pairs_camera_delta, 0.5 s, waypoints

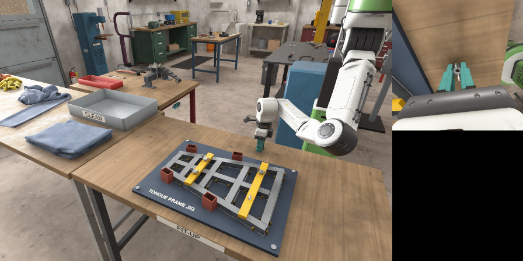R 315 87 1116, 1 87 50, 46 -45 77, 18. Base. Camera 658, -1 -87 -50

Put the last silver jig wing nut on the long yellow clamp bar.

position x=-16 y=-49 z=-78 grip=-18 | base forward=+0 left=+0 turn_left=+0.0
